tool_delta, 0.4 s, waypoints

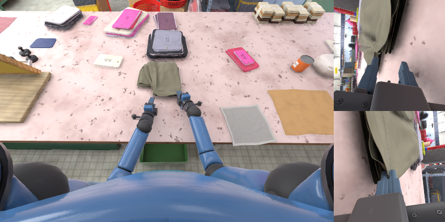R 79 727 553, -30 37 88, -1 -93 38, 3. L -91 731 485, 11 37 92, 3 93 -37, 40. Base. Head 0 60. Camera 780, 0 87 50, 100 0 0

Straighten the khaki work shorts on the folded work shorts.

R500500500500500500497 L500480544498521517500 B500500500 E499500
